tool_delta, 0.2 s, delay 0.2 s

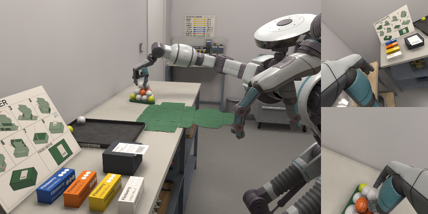R -130 369 1859, 0 100 -1, -90 0 44, 22, tips 21 28 154, 22 87 155, 9 55 79. L 243 216 601, 0 100 0, 98 0 18, 119, tips 21 14 152, 30 -130 154, 6 -130 154. Base. Camera 494, 0 28 96, 100 -1 0

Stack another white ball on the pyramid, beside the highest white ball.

R499498513500500500503t500497500i499503500m500499501 L500500500 B500500500
